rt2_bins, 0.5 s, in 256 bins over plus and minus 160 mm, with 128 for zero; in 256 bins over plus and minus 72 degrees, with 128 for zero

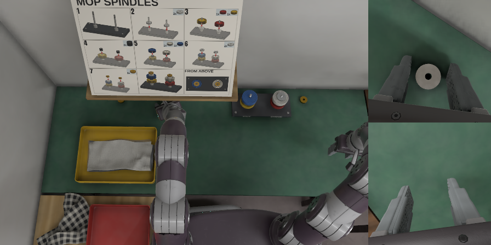R 318 -419 132, -1 0 -100, 26 96 0, 49. L 599 192 18, 57 20 -80, 33 -94 0, 50. Base. Camera 79 144 1287, 32 -2 -95, -8 -100 -1

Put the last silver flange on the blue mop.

0 128 128 128 128 128 128 121 128 128 129 128 128 128 255 128 128 128
